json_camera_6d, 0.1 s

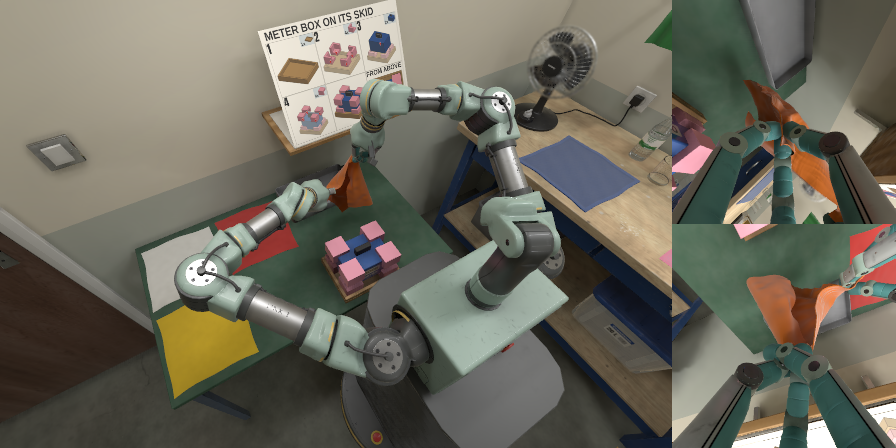R 71 -200 941, -13 36 92, -90 -44 5, 16, tips 0 11 140, 1 -15 142, 21 6 134. L -37 -98 996, 26 -19 95, -68 -73 5, 1, tips 0 7 148, 7 -6 148, -7 -6 148. Base. Camera 993, 0 -59 -81
{"right": {"position": [0.071, -0.200, 0.941], "rotation": [-0.421, 0.824, -0.380, -0.898, -0.438, 0.045], "gripper": 0.016, "thumb": [0.000, 0.011, 0.140], "index": [0.001, -0.015, 0.142], "middle": [0.021, 0.006, 0.134]}, "left": {"position": [-0.037, -0.098, 0.996], "rotation": [-0.683, 0.656, 0.321, -0.681, -0.731, 0.046], "gripper": 0.001, "thumb": [0.000, 0.007, 0.148], "index": [0.007, -0.006, 0.148], "middle": [-0.007, -0.006, 0.148]}, "base": [0.000, 0.000, 0.000]}

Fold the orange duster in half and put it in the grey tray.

{"right": {"position": [0.073, -0.200, 0.944], "rotation": [-0.305, 0.875, -0.376, -0.943, -0.334, -0.012], "gripper": 0.042, "thumb": [0.000, 0.023, 0.130], "index": [-0.030, -0.017, 0.118], "middle": [0.025, -0.014, 0.122]}, "left": {"position": [-0.039, -0.098, 0.995], "rotation": [-0.712, 0.632, 0.306, -0.655, -0.755, 0.033], "gripper": 0.000, "thumb": [0.000, -0.004, 0.142], "index": [-0.005, 0.003, 0.140], "middle": [0.006, 0.003, 0.140]}, "base": [0.000, 0.000, 0.000]}
